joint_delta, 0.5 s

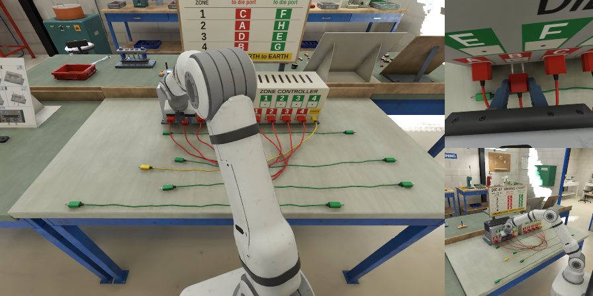R joints -9 31 89 -17 39 38, 722 64 55, 41 -12 -90, -30 -95 -1, 33. Torso joints 353. Base. Camera 3 125 550, 70 -22 -68, -30 -95 0

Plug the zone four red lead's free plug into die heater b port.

R508523463508512484468 B500500500
